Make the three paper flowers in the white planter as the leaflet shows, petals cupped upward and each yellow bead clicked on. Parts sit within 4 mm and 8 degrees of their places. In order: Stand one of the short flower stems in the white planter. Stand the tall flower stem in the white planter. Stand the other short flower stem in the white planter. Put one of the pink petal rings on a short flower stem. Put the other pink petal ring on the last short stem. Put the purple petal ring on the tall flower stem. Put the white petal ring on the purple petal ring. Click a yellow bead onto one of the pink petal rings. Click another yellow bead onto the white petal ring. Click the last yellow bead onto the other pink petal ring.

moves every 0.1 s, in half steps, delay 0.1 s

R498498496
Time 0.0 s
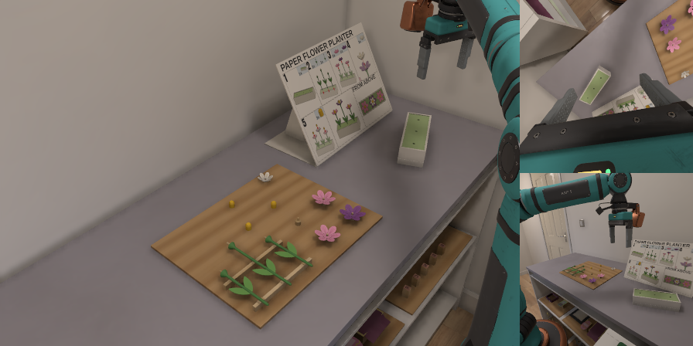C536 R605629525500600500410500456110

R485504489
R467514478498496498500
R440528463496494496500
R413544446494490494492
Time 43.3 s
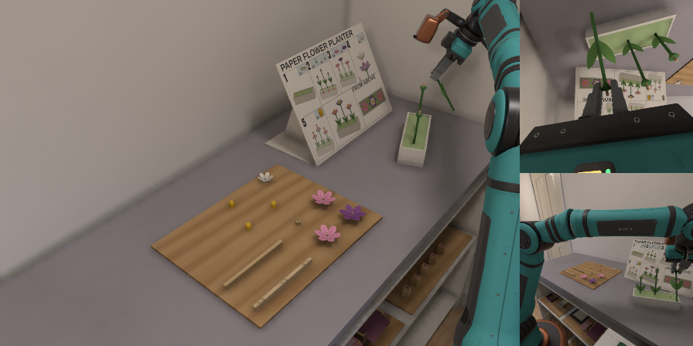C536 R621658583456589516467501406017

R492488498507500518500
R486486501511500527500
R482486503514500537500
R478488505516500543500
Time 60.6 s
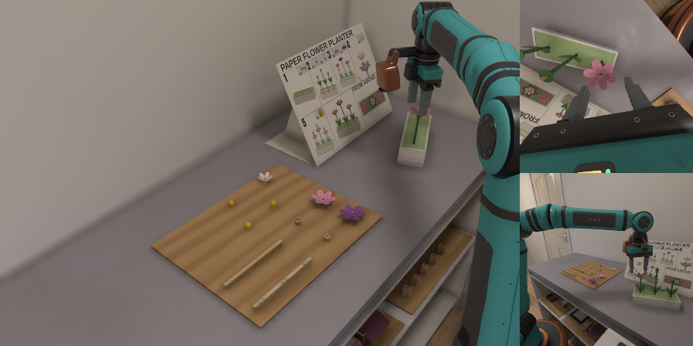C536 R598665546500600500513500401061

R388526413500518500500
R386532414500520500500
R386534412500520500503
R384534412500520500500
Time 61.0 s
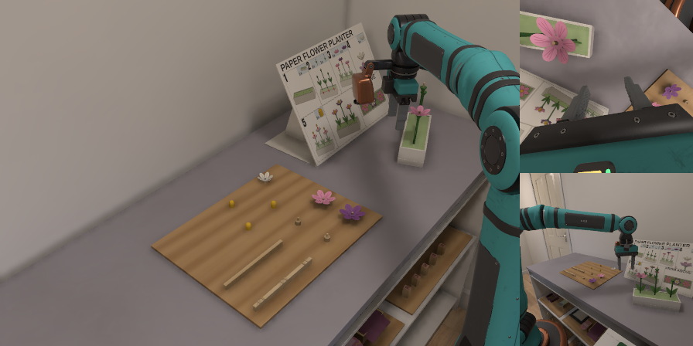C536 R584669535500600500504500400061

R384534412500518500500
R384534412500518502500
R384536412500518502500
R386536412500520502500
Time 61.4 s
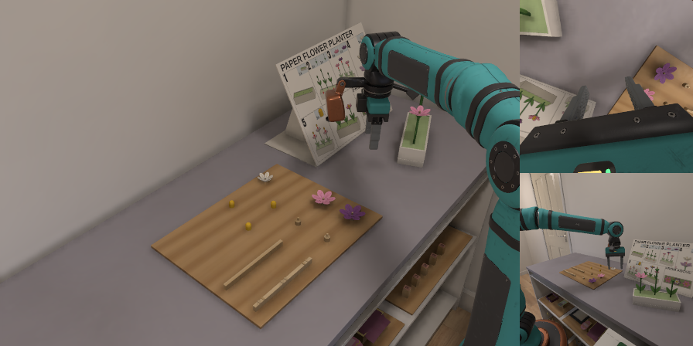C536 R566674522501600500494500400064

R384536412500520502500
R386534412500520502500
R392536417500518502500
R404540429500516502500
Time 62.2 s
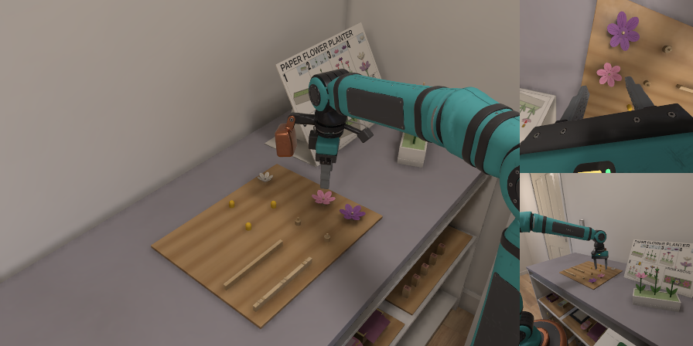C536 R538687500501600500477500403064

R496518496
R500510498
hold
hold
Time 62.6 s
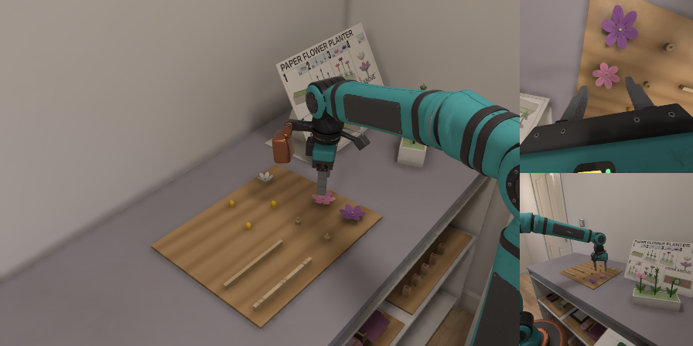C536 R537690500501600500476500403064

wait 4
R502498500
hold
hold
R502510498
R502524498500500502500
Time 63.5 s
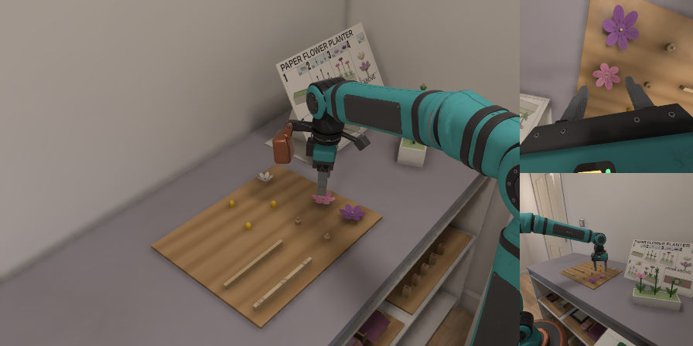C536 R537690500501600500476500403064

R502538498
R502544498
R502542496
R502534496
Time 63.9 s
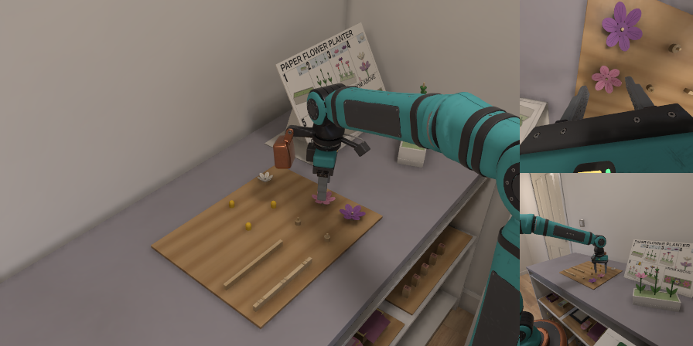C536 R537695500500600500476500403064

R502526496
R502518498
hold
hold
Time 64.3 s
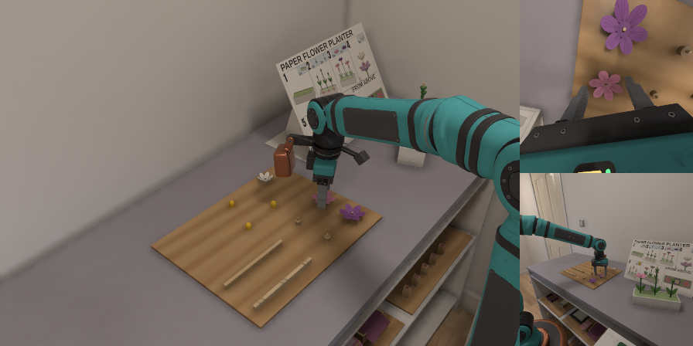C536 R538700499500600500476500403064

hold
R502498498500498500482
hold
hold
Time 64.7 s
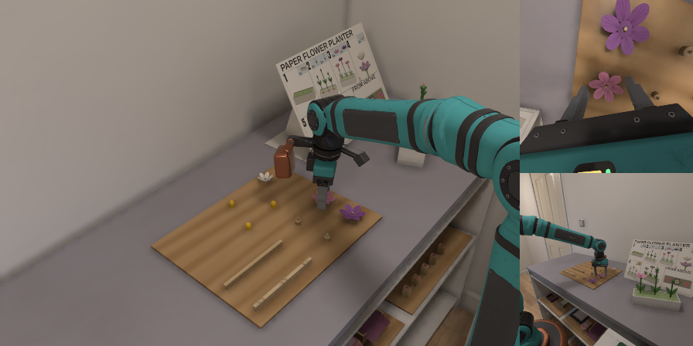C536 R538701499500600500477500403051

hold
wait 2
R500486498
R500472500
R504454508
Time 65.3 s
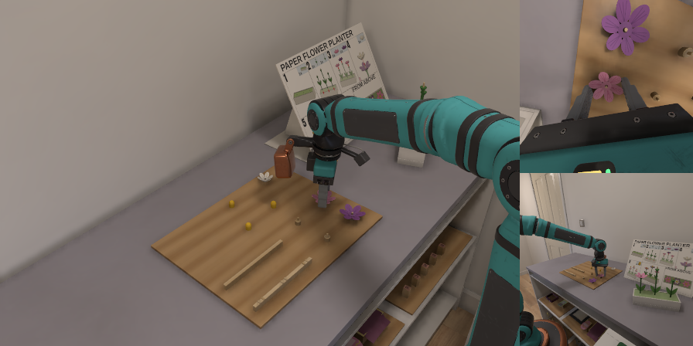C536 R538699499500600500477500403051

R513442523500498500500
R529436553500494500500
R542436584500490500500
R553438608500488500500
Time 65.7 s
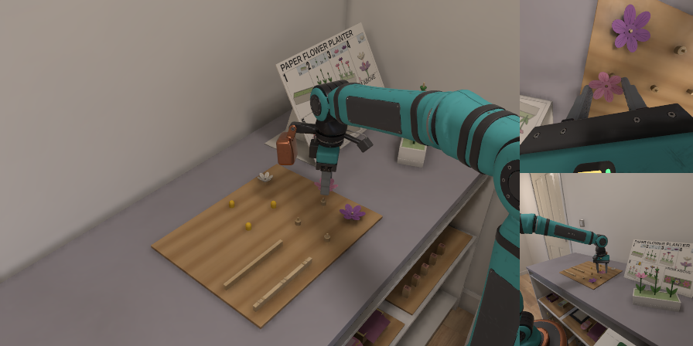C536 R541691506500600500480500402051

R560438619500488500500
R562440623500486500500
R562438623500486500500
R562438623502486498500
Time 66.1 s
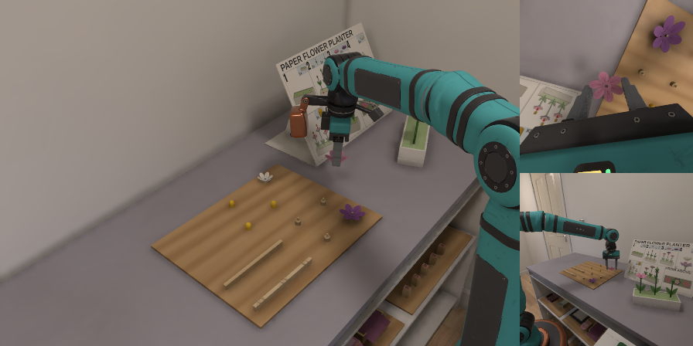C536 R549682524499600499486499401051

R564438623502486498500
R564438623502488498500
R562438623502488500500
R564440623500486500500
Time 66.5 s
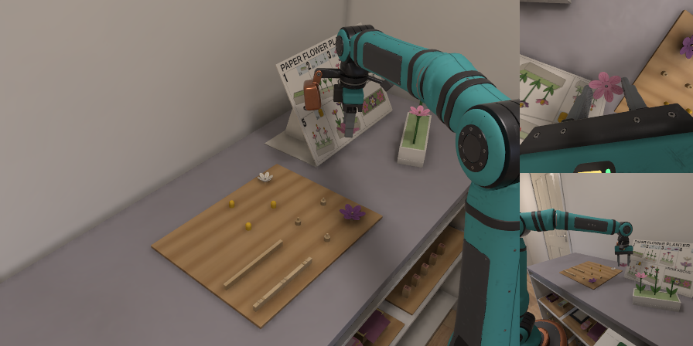C536 R558672543499600500493500400051

R566440621500486500500
R576442616500486498500
R586442610502486498500
R597444599502486498500
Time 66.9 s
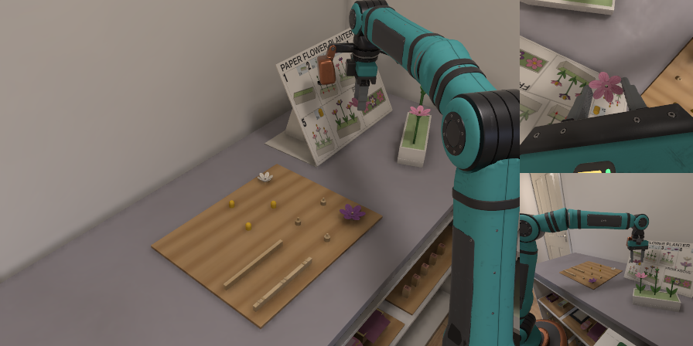C536 R567665559499600499500499400051

R608448587502486500500
R622454574500486500500
R629458562500486500500
R637462551500486498500
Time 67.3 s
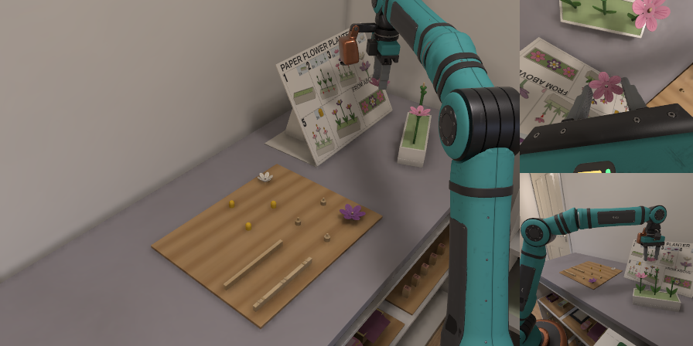C536 R586657574499600499508500400051

R638464541502486498500
R630474536502488498500
R616484528500490498500
R585504522500492498500
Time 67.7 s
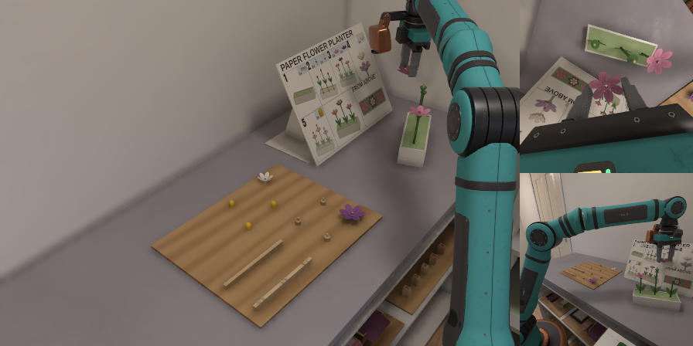C536 R606653581499600500515500401051

R555518513500494498500
R528524505
R512520499
hold
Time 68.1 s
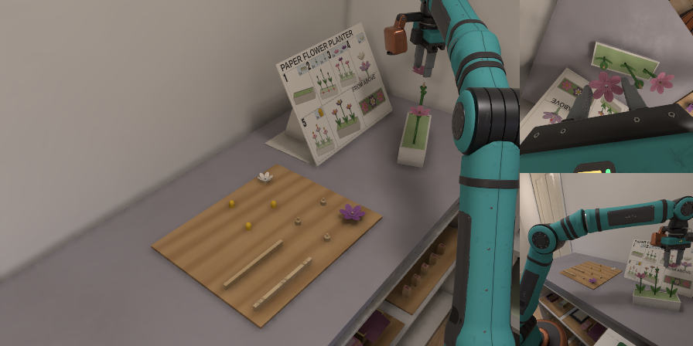C536 R613656583500600500518500402051

R500504498
hold
hold
hold
hold
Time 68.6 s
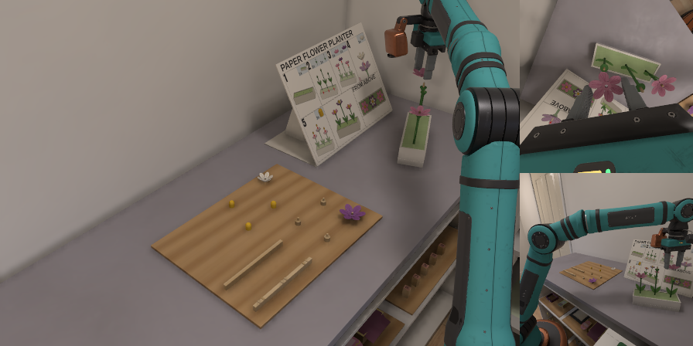C536 R613657583500600500518500402051

hold
R498496496
R496496494
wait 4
R512506501
R522516505502498500500
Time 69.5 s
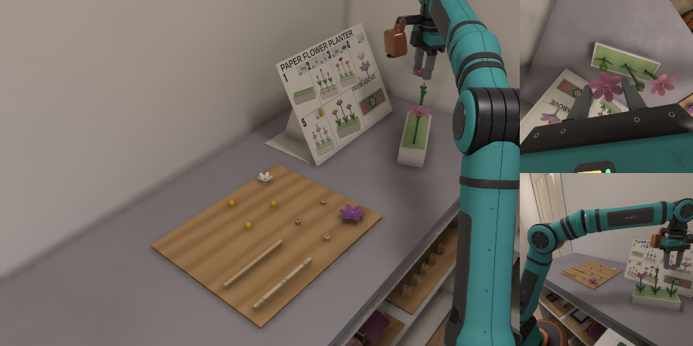C536 R613657583500600500518500402051

R526526507
R522530505
R514532501
R508532498
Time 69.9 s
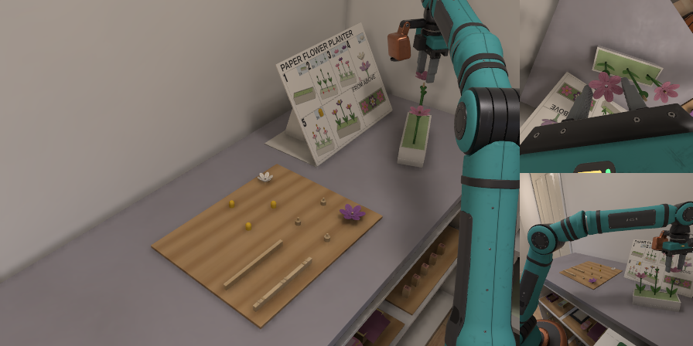C536 R616661584500600500518500402051

R502530498
R500524498
R500520498
R500518496
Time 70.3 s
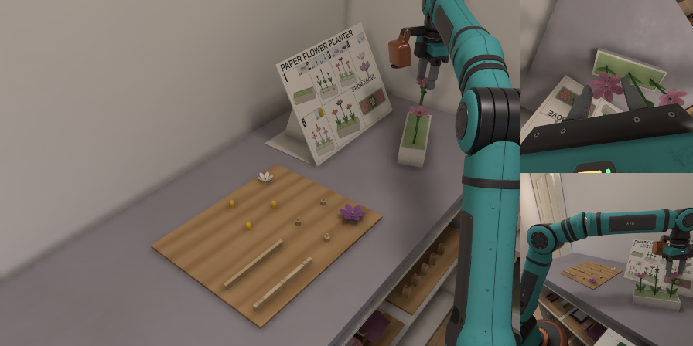C536 R617665584500600500518500402051

R500516496
R498512498
R498508498
hold
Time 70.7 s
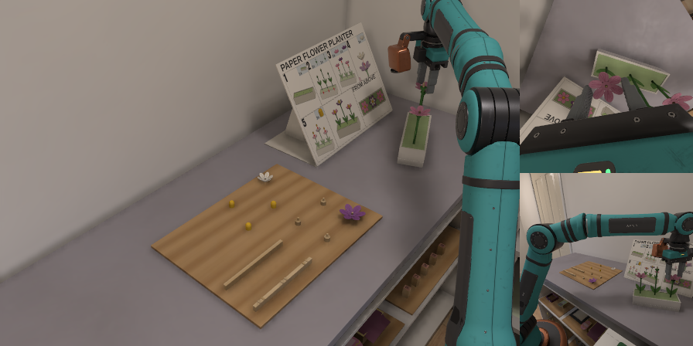C536 R617668584500600500518500402051

hold
R500498496
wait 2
R500496498500500500510
hold
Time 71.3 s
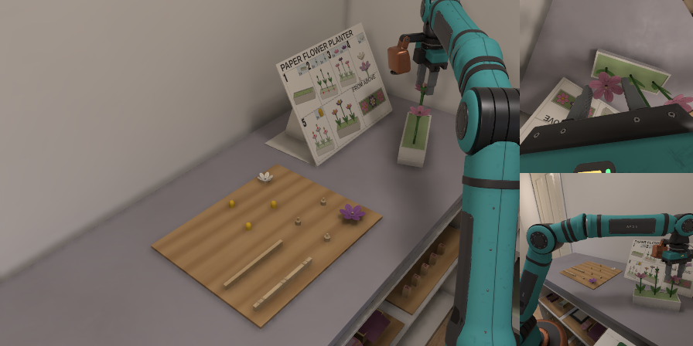C536 R617669584500600500518500402051

hold
hold
hold
hold
hold
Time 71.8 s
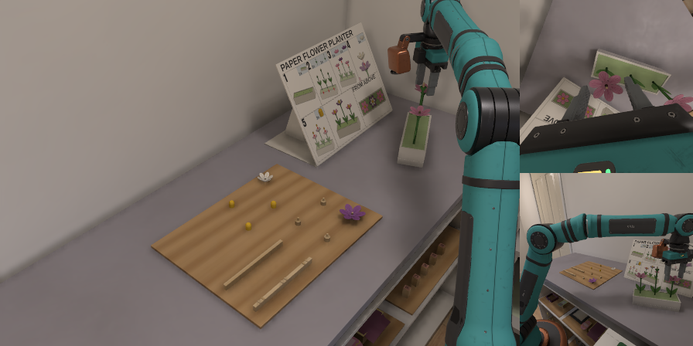C536 R617669584500600500518500402061

hold
R498484496
R498458496500502500500
R491426486500504500500
R480398469500508500500
R463400440500510500500
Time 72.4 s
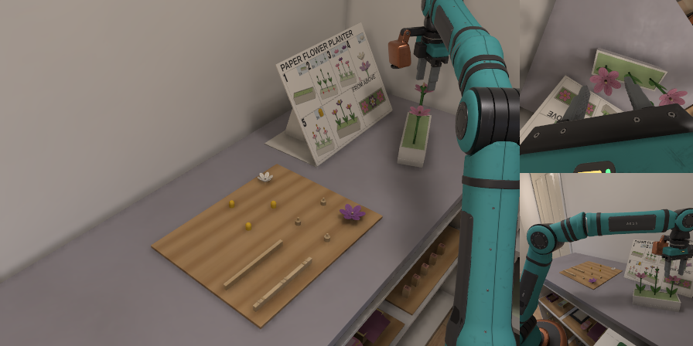C536 R617663584500600500517500402061

R444426411500514500500
R428466389500514500500
R420502378500514500500
R416526372500514500503
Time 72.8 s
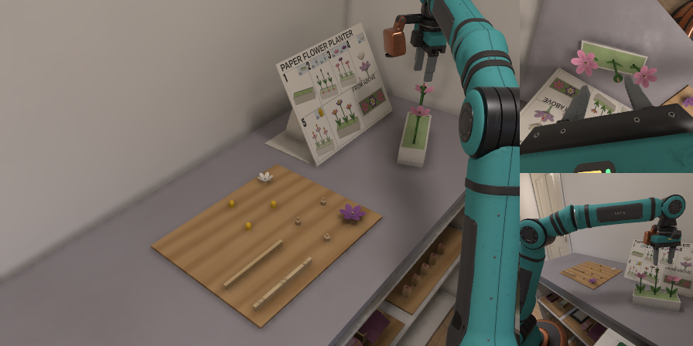C536 R607653569500600500510500400061

R418538370500514500500
R416542370500514500500
R418542370500514502500
R416544372500512502500
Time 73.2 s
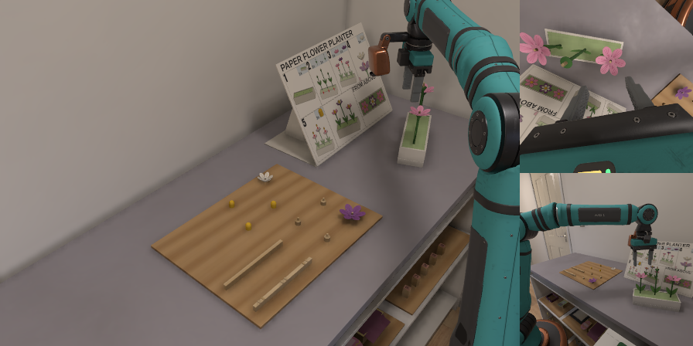C536 R595659550500600500502500400064

R418544370498512502500
R416544372498512500503
R416544372500514500500
R418544372500514500500
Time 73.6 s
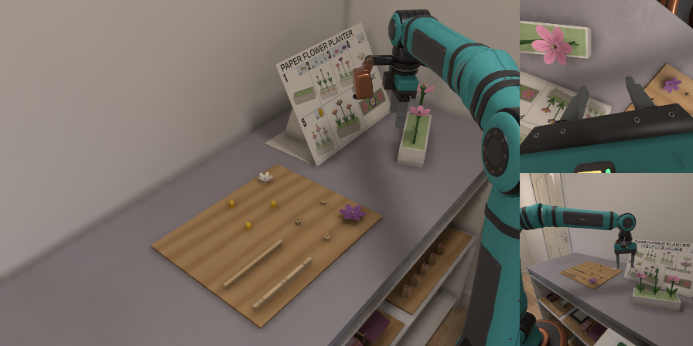C536 R583667531500600500496500400067

R418544370500514502500
R418544370500514502500
R418544372500514502500
R418544372498514502500
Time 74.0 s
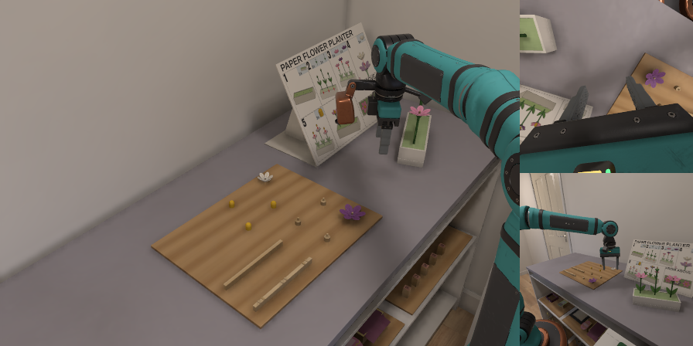C536 R570674511500600500488500401067

R418544372498514502500
R422546378498512502500
R428548387500512500500
R441550409500510500500
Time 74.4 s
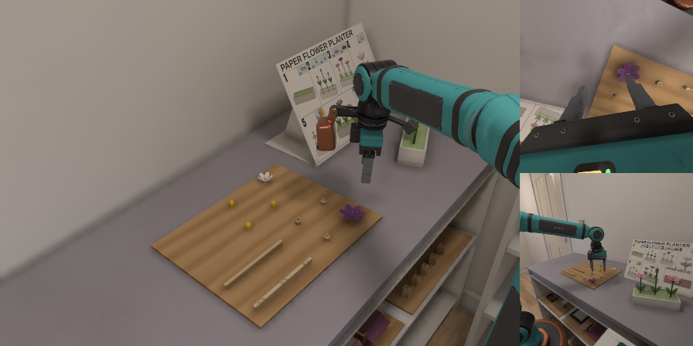C536 R558681493500600500481500402067

R461550438
R476544463
R489534483
R496522490500502502500
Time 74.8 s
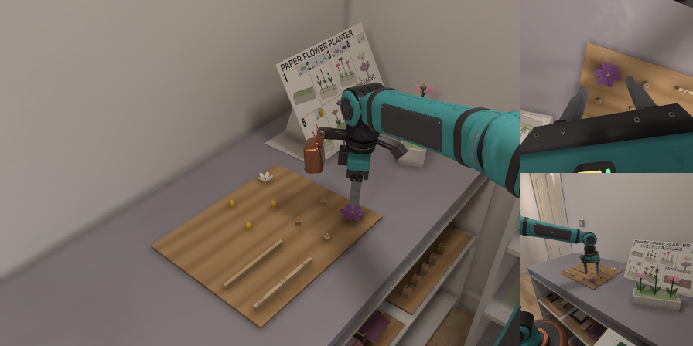C536 R553688485501600500479500402067

R500510496
hold
hold
hold
hold
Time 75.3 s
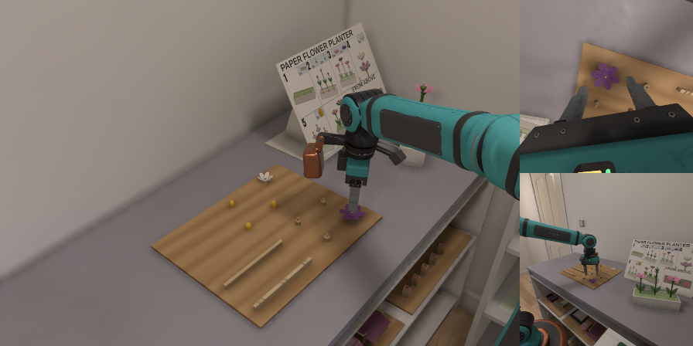C536 R553690485500600500478500402067

hold
R502498500
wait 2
R502512500
R502526500
R502540500
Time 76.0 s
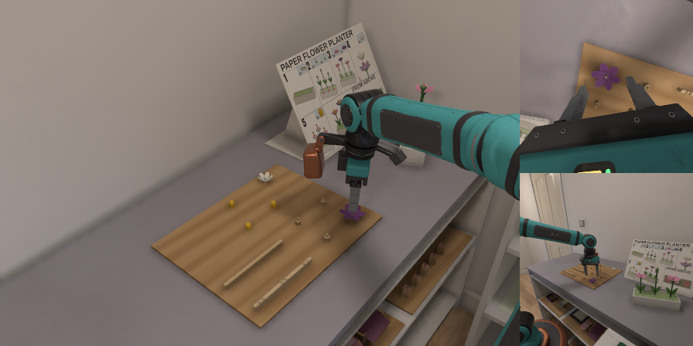C536 R553691485500600500478500402067

R502546500
R502544500
R500536500
R500528500
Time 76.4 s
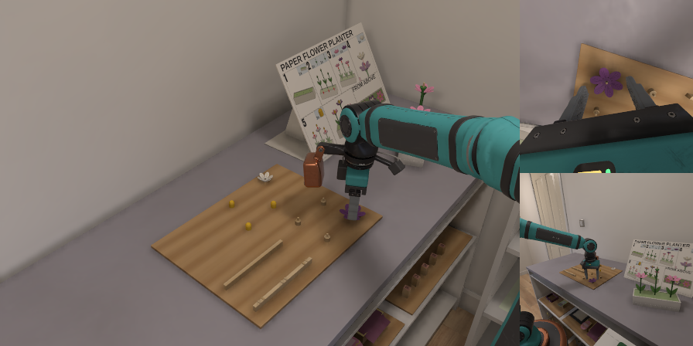C536 R554698485500600500478500402067

R500518498
hold
hold
hold
